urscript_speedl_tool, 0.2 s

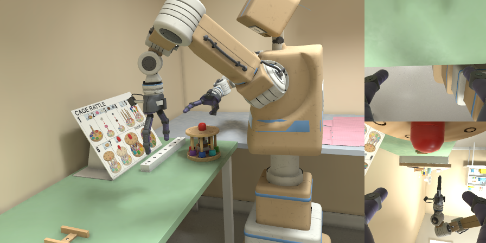R 47 292 1322, -52 26 -82, 85 0 -53, 106, tips 0 -62 146, 0 61 146. L -94 293 938, 0 100 0, 38 0 92, 105, tips 0 61 146, 0 -61 147. Base. Camera 495, -2 24 97, 100 7 0

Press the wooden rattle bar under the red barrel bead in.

speedl(in_tool([0.011, -0.030, -0.004, -0.08, 0.77, -0.07]), a=5) # right
rq_move(41) # right
set_thumb([0.000, 0.000, 0.000]) # right
set_index([0.000, 0.000, 0.000]) # right
speedl(in_tool([0.000, 0.004, -0.001, 0.00, 0.00, 0.00]), a=5) # left
rq_move(42) # left
set_thumb([0.000, 0.000, 0.000]) # left
set_index([0.000, 0.000, 0.000]) # left
set_base([0.000, 0.000, 0.00])
